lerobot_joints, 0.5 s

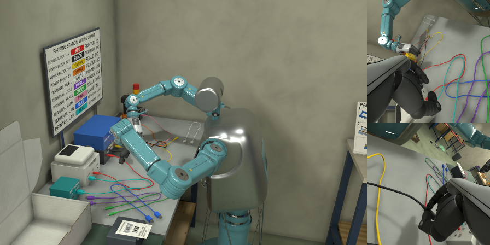R joints 133 16 -120 75 -21 65 90, 549 -16 96, 11 8 -99, -55 83 0, 1, tips 18 34 106, 19 56 108, 7 45 63. L joints 125 76 -78 101 126 -86 -61, 484 331 197, 27 0 -96, 0 100 0, 12, tips 18 -28 106, 18 -66 107, 7 -43 74. Torso joints 143. Base. Camera -11 1639 974, 17 -90 -40, -98 -20 4
{"right_j1.pos": 133.5, "right_j2.pos": 15.8, "right_j3.pos": -120.0, "right_j4.pos": 74.7, "right_j5.pos": -21.2, "right_j6.pos": 64.8, "right_j7.pos": 89.8, "right_grip.pos": 1, "right_thumb_x.pos": 18.0, "right_thumb_y.pos": 34.3, "right_thumb_z.pos": 106.0, "right_index_x.pos": 18.5, "right_index_y.pos": 56.0, "right_index_z.pos": 107.9, "right_middle_x.pos": 6.8, "right_middle_y.pos": 44.5, "right_middle_z.pos": 63.2, "left_j1.pos": 124.6, "left_j2.pos": 76.1, "left_j3.pos": -77.7, "left_j4.pos": 101.2, "left_j5.pos": 126.3, "left_j6.pos": -86.4, "left_j7.pos": -61.1, "left_grip.pos": 12, "left_thumb_x.pos": 17.8, "left_thumb_y.pos": -27.9, "left_thumb_z.pos": 105.9, "left_index_x.pos": 17.6, "left_index_y.pos": -66.1, "left_index_z.pos": 107.3, "left_middle_x.pos": 6.6, "left_middle_y.pos": -43.3, "left_middle_z.pos": 73.8, "t1.pos": 142.5, "forward.pos": 0.0, "left.pos": 0.0, "turn_left.pos": 0.0}

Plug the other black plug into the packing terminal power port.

{"right_j1.pos": 135.0, "right_j2.pos": 14.7, "right_j3.pos": -124.4, "right_j4.pos": 66.7, "right_j5.pos": -20.2, "right_j6.pos": 58.3, "right_j7.pos": 104.1, "right_grip.pos": 0, "right_thumb_x.pos": 18.5, "right_thumb_y.pos": 39.8, "right_thumb_z.pos": 103.2, "right_index_x.pos": 19.7, "right_index_y.pos": 49.4, "right_index_z.pos": 104.3, "right_middle_x.pos": 6.8, "right_middle_y.pos": 44.6, "right_middle_z.pos": 63.1, "left_j1.pos": 124.6, "left_j2.pos": 76.1, "left_j3.pos": -77.7, "left_j4.pos": 101.2, "left_j5.pos": 126.3, "left_j6.pos": -86.4, "left_j7.pos": -61.2, "left_grip.pos": 12, "left_thumb_x.pos": 18.2, "left_thumb_y.pos": -28.5, "left_thumb_z.pos": 106.0, "left_index_x.pos": 17.5, "left_index_y.pos": -66.7, "left_index_z.pos": 107.1, "left_middle_x.pos": 6.6, "left_middle_y.pos": -43.3, "left_middle_z.pos": 74.0, "t1.pos": 142.5, "forward.pos": 0.0, "left.pos": 0.0, "turn_left.pos": 0.0}
